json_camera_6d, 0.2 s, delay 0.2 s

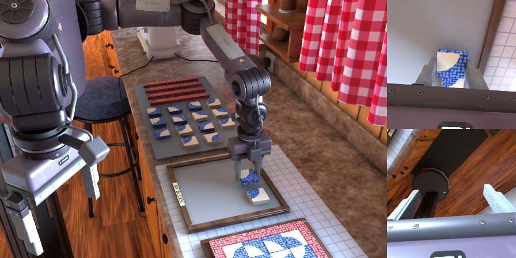R -184 124 568, 2 85 53, -44 48 -76, 110. L 153 128 1126, 2 85 53, 97 -16 21, 49. Base. Camera 762, -2 -85 -53
{"right": {"position": [-0.184, 0.124, 0.568], "rotation": [0.896, 0.221, -0.385, -0.443, 0.482, -0.756], "gripper": 0.110}, "left": {"position": [0.153, 0.128, 1.126], "rotation": [-0.260, -0.508, 0.821, 0.965, -0.155, 0.210], "gripper": 0.049}, "base": [0.000, 0.000, 0.000]}

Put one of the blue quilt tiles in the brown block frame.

{"right": {"position": [-0.185, 0.124, 0.568], "rotation": [0.896, 0.221, -0.385, -0.443, 0.483, -0.755], "gripper": 0.110}, "left": {"position": [0.163, 0.137, 1.124], "rotation": [-0.262, -0.506, 0.822, 0.965, -0.160, 0.209], "gripper": 0.043}, "base": [0.000, 0.000, 0.000]}
